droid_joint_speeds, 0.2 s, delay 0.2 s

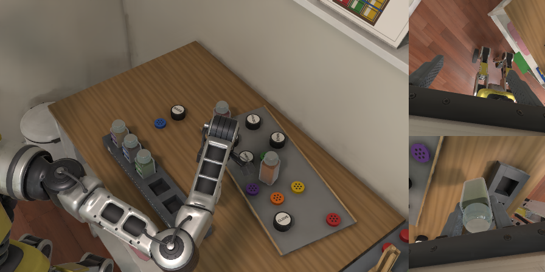R joints 97 110 -80 111 -78 106 -83, 247 -495 962, 1 13 -99, -100 6 0, 43. L joints -13 139 42 99 141 -99 37, 348 249 1168, 0 0 -100, 0 -100 0, 110. Torso joints 339. Base. Camera -479 -719 1973, 64 21 -74, 31 -95 0

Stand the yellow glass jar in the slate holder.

[-0.23, -0.01, 0.18, 0.63, 0.13, -0.03, -0.97, 0.70, 0.00, 0.01, 0.01, -0.02, 0.01, -0.01, 0.00, 0.00, -0.004, 0.000, 0.000, 0.00]
